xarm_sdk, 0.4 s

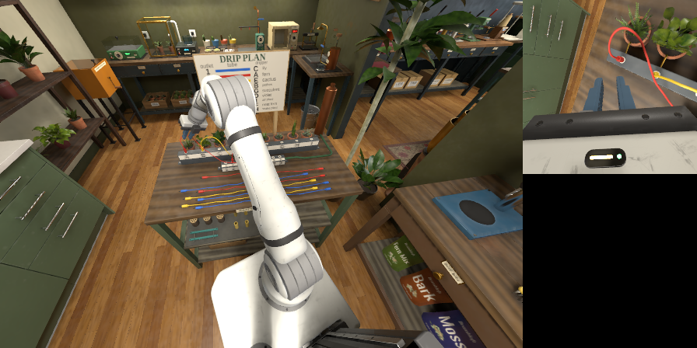R 772 128 202, 33 47 -82, 19 -88 -43, 20. Base. Head -26 49. Camera -6 115 719, 59 -29 -75, -45 -90 0
arm.set_servo_cartesian([771.7, 128.4, 201.8, -152.1, -22.3, 0.9])
arm.set_gripper_position(151)
base.move(0.0, 0.0, 0.0)
head.move(-26.4, 49.0)

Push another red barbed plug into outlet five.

arm.set_servo_cartesian([740.9, 113.0, 219.7, -146.7, -10.9, -13.0])
base.move(0.3, 0.0, 0.0)
